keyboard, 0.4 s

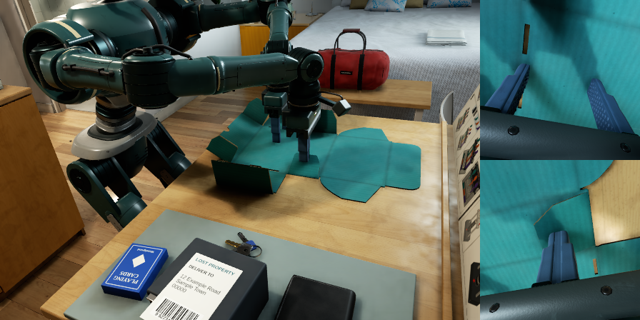R 112 419 706, 1 100 0, -40 0 -91, 0. L 76 435 870, 1 100 0, -41 0 -91, 68. Base. Camera 450, -4 51 86, 100 8 0

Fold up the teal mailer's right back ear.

R> d25 r14 s60
